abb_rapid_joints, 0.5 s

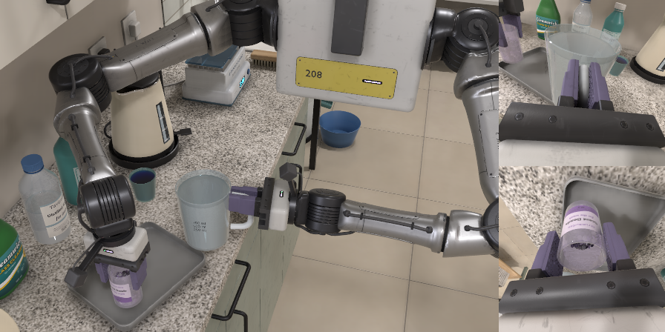R joints 75 48 -84 90 80 -85 41, 567 -300 108, 0 0 -100, 0 -100 0, 51. L joints 56 21 -96 113 116 15 118, 367 -153 153, 16 -98 6, -99 -16 0, 12. Torso joints 406. Base. Camera 1156 115 879, -76 -23 -61, -29 96 -1
T_ROB_R: MoveAbsJ [74.8,47.9,-83.7,89.5,80.1,-85.1,41.5], vmax, fine, tool0;
T_ROB_R: g_MoveTo 51.1;
T_ROB_L: MoveAbsJ [56.0,21.4,-95.6,112.8,115.9,15.2,117.8], vmax, fine, tool0;
T_ROB_L: g_MoveTo 11.9;
Set_torso [406.0];
Set_base [0.0,0.0,0.0];

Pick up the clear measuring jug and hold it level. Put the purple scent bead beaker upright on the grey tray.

T_ROB_R: MoveAbsJ [71.0,48.9,-84.3,88.2,77.9,-81.1,39.7], vmax, fine, tool0;
T_ROB_R: g_MoveTo 70.1;
T_ROB_L: MoveAbsJ [54.3,21.4,-93.8,112.6,113.5,14.2,119.0], vmax, fine, tool0;
T_ROB_L: g_MoveTo 0.0;
